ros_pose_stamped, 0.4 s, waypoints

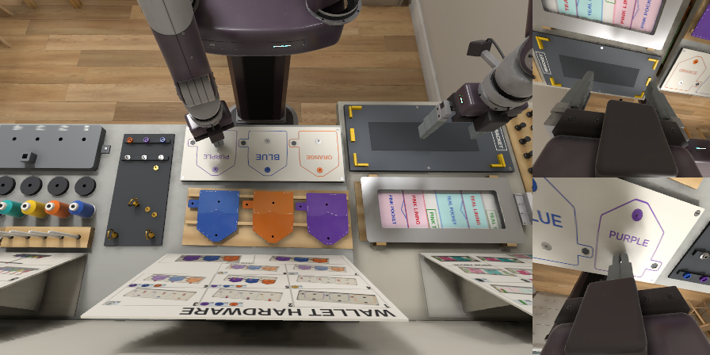R 335 -91 38, -1 0 -100, 42 -91 0, 3. L 378 412 177, 0 0 -100, 0 -100 0, 94. Base. Camera 654 41 682, -32 -1 -95, -1 100 0
right_pose: {position: {x: 0.3352, y: -0.0914, z: 0.0376}, orientation: {x: 0.976, y: 0.216, z: -0.003, w: 0.000}}
right_gripper: {position: 0.0027}
left_pose: {position: {x: 0.3785, y: 0.4121, z: 0.1770}, orientation: {x: 1.000, y: 0.000, z: -0.001, w: 0.001}}
left_gripper: {position: 0.0940}
base: {forward: 0.0000, left: 0.0000, turn_left: 0.000}

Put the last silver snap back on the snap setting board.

right_pose: {position: {x: 0.3346, y: -0.0920, z: 0.0280}, orientation: {x: 0.976, y: 0.216, z: 0.000, w: 0.001}}
right_gripper: {position: 0.0000}
left_pose: {position: {x: 0.3784, y: 0.4121, z: 0.1770}, orientation: {x: 1.000, y: 0.000, z: -0.001, w: 0.000}}
base: {forward: 0.0001, left: 0.0002, turn_left: 0.000}
